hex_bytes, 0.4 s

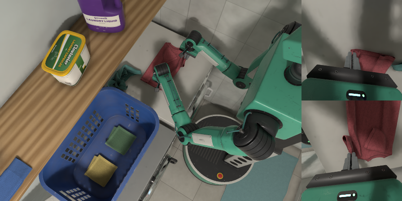R 204 1319 811, -6 100 5, -85 -8 51, 3. L 49 1363 625, 4 100 -2, -87 5 50, 3. Base. Camera 1403, -2 93 36, 100 2 0

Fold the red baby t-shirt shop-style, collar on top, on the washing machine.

7FE98C7848507F6801F3B7FF8737B48C17F37FFF3B800800800
